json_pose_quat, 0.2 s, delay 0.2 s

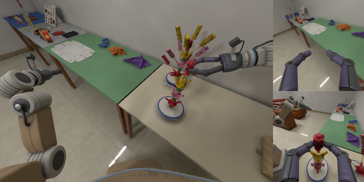R 436 -281 357, 35 85 -41, 92 -38 -1, 22, tips 0 -20 146, 0 19 146. L 565 379 294, 88 18 -44, 15 -98 -10, 41, tips 0 29 146, 0 -28 147. Base. Head -6 49. Camera 99 -9 623, 65 -7 -75, -10 -99 0
{"right": {"position": [0.436, -0.281, 0.357], "rotation": [0.305, -0.698, -0.465, -0.451], "gripper": 0.022, "thumb": [0.000, -0.020, 0.146], "index": [0.000, 0.019, 0.146]}, "left": {"position": [0.565, 0.379, 0.294], "rotation": [0.082, -0.849, -0.037, -0.521], "gripper": 0.041, "thumb": [0.000, 0.029, 0.146], "index": [0.000, -0.028, 0.147]}, "base": [0.000, 0.000, 0.000], "head": [-0.100, 0.849]}

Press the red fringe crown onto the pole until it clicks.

{"right": {"position": [0.442, -0.272, 0.353], "rotation": [0.313, -0.687, -0.481, -0.447], "gripper": 0.007, "thumb": [0.000, -0.010, 0.143], "index": [0.000, 0.006, 0.142]}, "left": {"rotation": [0.082, -0.848, -0.037, -0.522], "index": [0.000, -0.029, 0.147]}, "head": [-0.102, 0.850]}
